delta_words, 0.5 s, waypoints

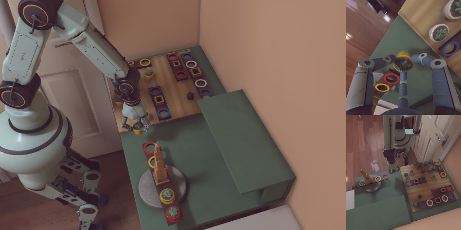R -180 1017 814, 1 100 1, 89 -1 45, 40, tips 0 -28 146, 25 14 146, -24 14 146. Base. Camera 1130, -3 76 65, 100 4 0

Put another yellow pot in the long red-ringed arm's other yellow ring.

R right 60 up 17 near 121 tipnear 1 ccw 5 close 15t500525488i468481481m531481481
